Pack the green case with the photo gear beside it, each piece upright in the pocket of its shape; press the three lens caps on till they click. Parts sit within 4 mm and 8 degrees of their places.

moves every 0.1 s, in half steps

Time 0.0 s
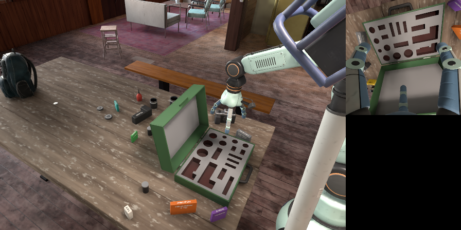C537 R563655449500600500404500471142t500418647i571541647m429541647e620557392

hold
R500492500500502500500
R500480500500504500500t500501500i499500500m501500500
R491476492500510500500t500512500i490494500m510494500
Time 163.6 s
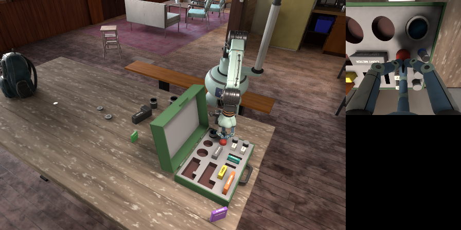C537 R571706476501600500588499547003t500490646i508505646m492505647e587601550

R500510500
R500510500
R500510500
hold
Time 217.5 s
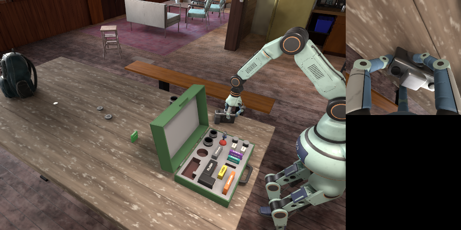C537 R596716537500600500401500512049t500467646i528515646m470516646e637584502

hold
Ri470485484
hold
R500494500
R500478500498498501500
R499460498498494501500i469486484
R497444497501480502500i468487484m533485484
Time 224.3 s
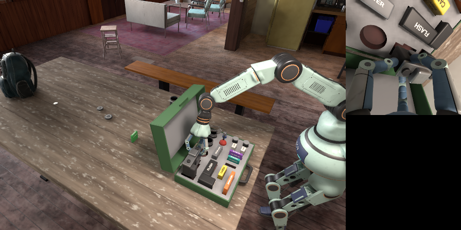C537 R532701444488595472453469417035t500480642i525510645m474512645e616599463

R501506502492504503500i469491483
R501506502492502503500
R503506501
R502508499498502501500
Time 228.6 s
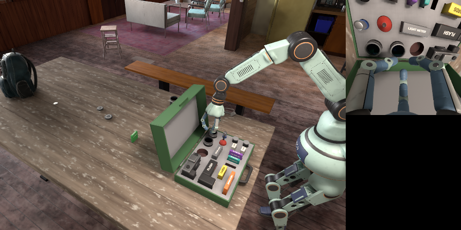C537 R552692475487597482424478439027t500478645i519511645m483510645e631580475

R571496590506518492500i503501502
R571496592506518494500
R573498589506520494500
R569500584506522492500
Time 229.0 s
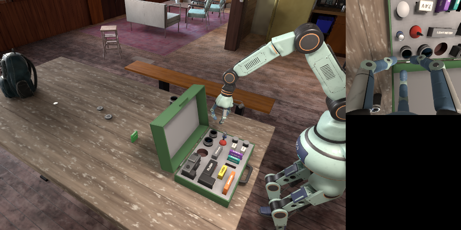C537 R569691497490599488414485451033t500476646i521512647m479512646e639574482

R565506579507528489500
R558510571509534489500
R542518549511536488500
R527522529511536488500
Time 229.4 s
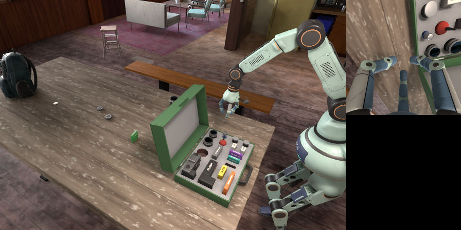C537 R582694512495600495404494473033t500476646i521512647m479512646e643572486

R513522513508528491500
R509520508506520494500
R503512503503510497500
hold
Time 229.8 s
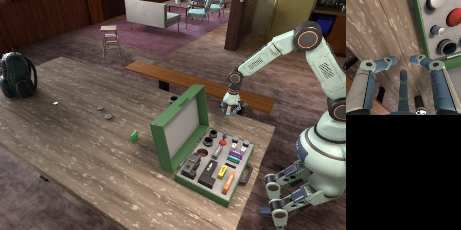C537 R584697514500600500401500488033t500476646i521512647m479512646e641574487

R500500500
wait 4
B500499501
B500497502
B500496503
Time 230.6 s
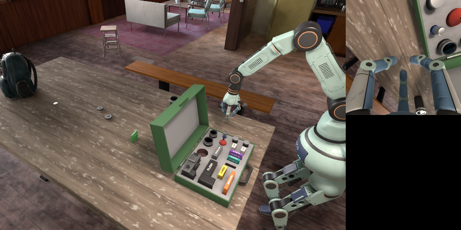C537 R584698514500600500401500488033t500476646i521512647m479512646e641574487

B501495504
B501493505
B501492506
B501491507
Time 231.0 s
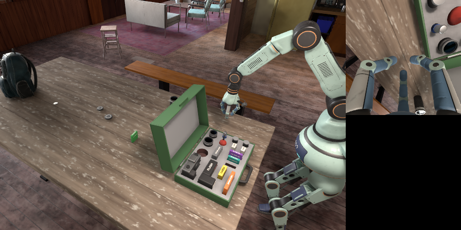C537 R584698516500600500401500486033t500476646i521512647m479512646e641574489

B501490508
B501488510
B501486511
B501485511
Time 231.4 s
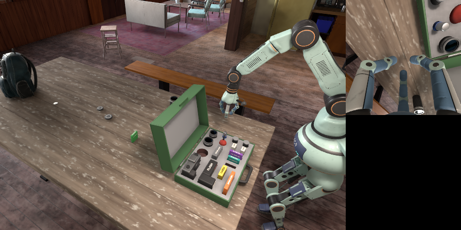C537 R583698518500600500401500483033t500476646i521512647m479512646e640574493

B501484512
B502483513
B502482514
B502481515
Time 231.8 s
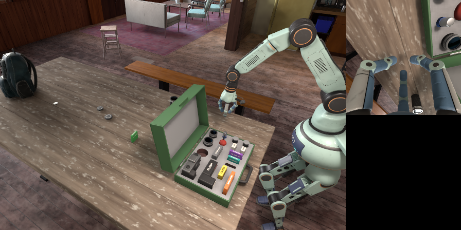C537 R581698521500600500402500480033t500476646i521512647m479512646e640574498

B502479517
B502478518
B502477518
B502476518
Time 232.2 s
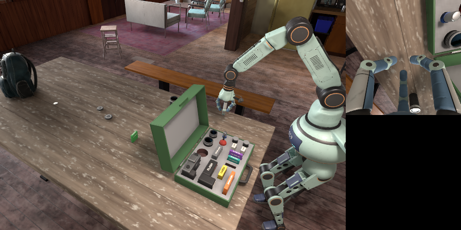C537 R579698525500600500403500474033t500476646i521512647m479512646e639574505

B502475519
B503473521
B503472522
B503471523
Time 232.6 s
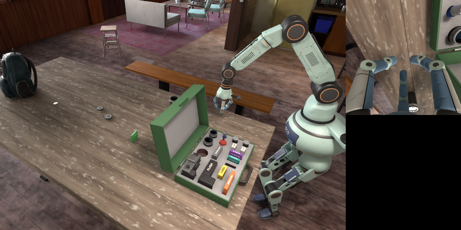C537 R577698528500600500405500469033t500476646i521512647m479512646e637574513

B503471523
B503470523
B503469524
B504468525
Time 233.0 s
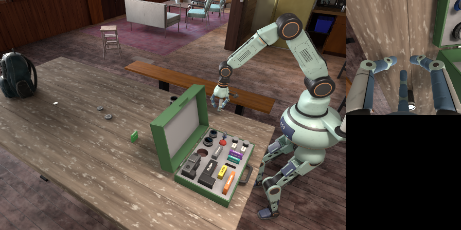C537 R573698534500600500408500462033t500476646i521512647m479512646e634574522

B504467526
B503466526
B503466527
B504465527
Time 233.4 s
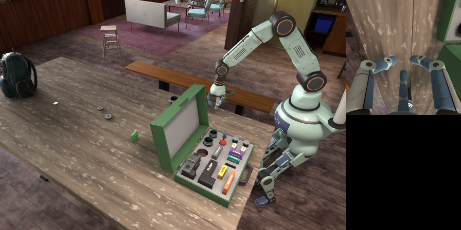C537 R568698539500600500411500455033t500476646i521512647m479512646e631574532

B504464528
B504464529
B504463529
B504462529
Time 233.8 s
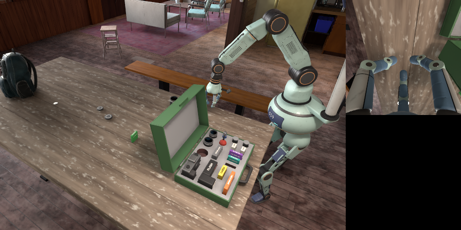C537 R563698544500600500415500447033t500476646i521512647m479512646e626574543

B504462530
B504461531
B505461531
B505460531
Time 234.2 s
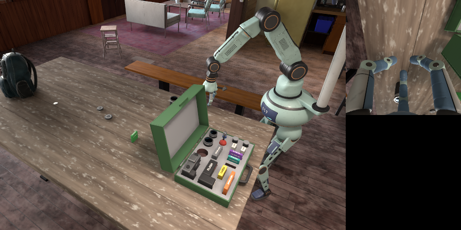C537 R557698548500600500421500439033t500476646i521512647m479512646e620574553

B504460531
B504460531
B504460531
B505460531
